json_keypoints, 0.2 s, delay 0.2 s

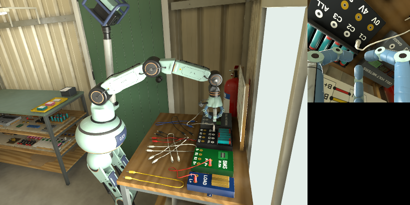R 656 102 118, 0 0 -100, -14 99 0, 24, tips 0 -20 132, 18 10 133, -17 10 133. Base. Camera 714 -1019 711, -33 86 -39, 94 32 -9
{"arm": {"points": [656.6, 101.7, 237.7, 659.5, 80.0, 117.7, 653.1, 123.9, 117.8], "thumb": [0.0, -20.0, 132.3], "index": [17.8, 10.0, 133.1], "middle": [-17.5, 10.1, 132.5]}, "base": [0.0, 0.0, 0.000]}

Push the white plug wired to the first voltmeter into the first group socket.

{"arm": {"points": [656.4, 102.1, 232.9, 658.7, 84.7, 112.9, 653.6, 119.4, 112.9], "thumb": [0.0, -16.0, 132.3], "index": [12.8, 7.0, 132.0], "middle": [-13.5, 8.1, 132.5]}, "base": [-0.2, -0.2, 0.000]}
